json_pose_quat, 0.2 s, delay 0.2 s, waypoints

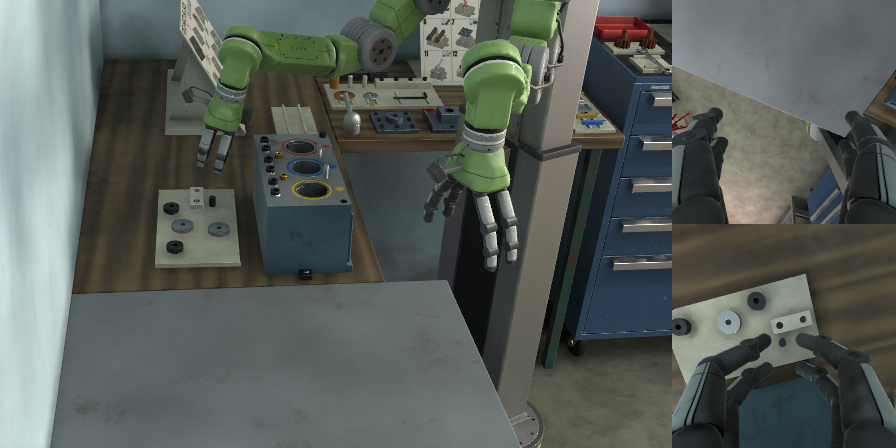R 511 -207 115, 18 -15 -97, -60 -80 1, 25, tips 18 -21 147, 18 21 146, -18 21 146, -18 -21 147. L 417 480 291, 0 0 -100, 0 -100 0, 126, tips 18 74 147, 18 -74 147, -18 -74 147, -18 74 147. Base. Camera 1255 1392 1017, -47 -72 -51, -85 52 6
{"right": {"position": [0.511, -0.207, 0.115], "rotation": [0.043, 0.942, -0.314, 0.112], "gripper": 0.025, "thumb": [0.018, -0.021, 0.147], "index": [0.018, 0.021, 0.146], "middle": [-0.018, 0.021, 0.146], "ring": [-0.018, -0.021, 0.147]}, "left": {"position": [0.417, 0.480, 0.291], "rotation": [0.000, 1.000, 0.000, 0.000], "gripper": 0.126, "thumb": [0.018, 0.074, 0.147], "index": [0.018, -0.074, 0.147], "middle": [-0.018, -0.074, 0.147], "ring": [-0.018, 0.074, 0.147]}, "base": [0.000, 0.000, 0.000]}

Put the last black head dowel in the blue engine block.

{"right": {"position": [0.526, -0.212, 0.058], "rotation": [0.040, 0.941, -0.312, 0.120], "gripper": 0.026, "ring": [-0.018, -0.022, 0.146]}, "left": {"position": [0.417, 0.480, 0.292]}}
